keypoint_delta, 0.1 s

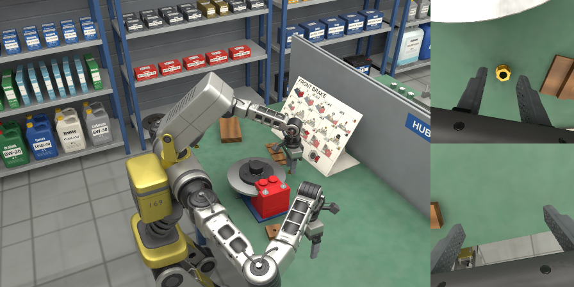R 235 1017 871, 0 100 0, 38 -1 -93, 100. L 273 1115 1370, 0 100 0, -22 0 98, 38. Base. Camera 1149, -3 58 81, 100 5 0

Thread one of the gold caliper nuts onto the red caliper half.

R500500500 L500515500501500500501500500 B500500500
